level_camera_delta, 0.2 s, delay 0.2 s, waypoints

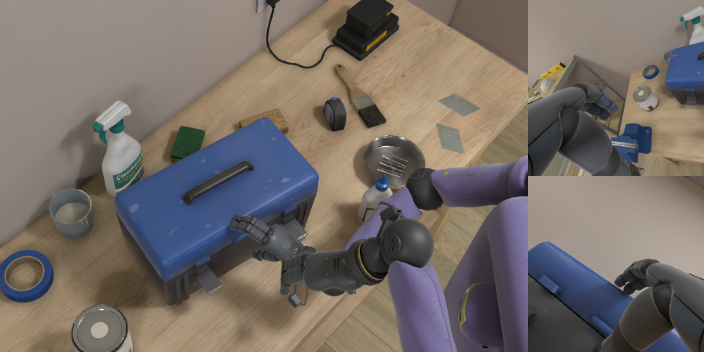R 48 1352 757, -75 49 44, -42 -87 26, 83, tips 17 -11 104, 26 95 105, 7 95 105. L 147 1015 490, 0 100 0, 100 0 -5, 83, tips 17 11 104, 26 -92 107, 7 -92 107. Camera 1531, 5 82 56, 100 -6 0

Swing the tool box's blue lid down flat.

R505504493500499499500t500500501i500494502m500492502 L500500500500500500500
